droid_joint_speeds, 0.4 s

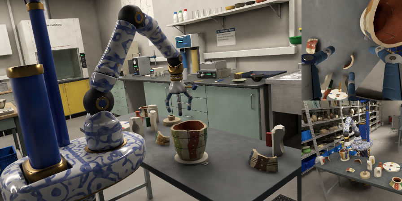R joints 9 26 22 107 -11 50 -154, 490 66 189, -1 1 -100, -99 13 1, 95, tips 0 -55 146, 48 28 147, -48 28 146. Torso joints 575. Base. Camera -279 -873 499, 53 82 -20, 82 -56 -13

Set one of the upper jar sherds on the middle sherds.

[-0.35, 0.65, 0.01, -0.94, -0.25, 0.29, -0.01, 0.33, 0.000, -0.003, 0.000, 0.000, 0.000, 0.000, 0.000, 0.000, 0.000, 0.000, 0.000, 0.000, 0.000]
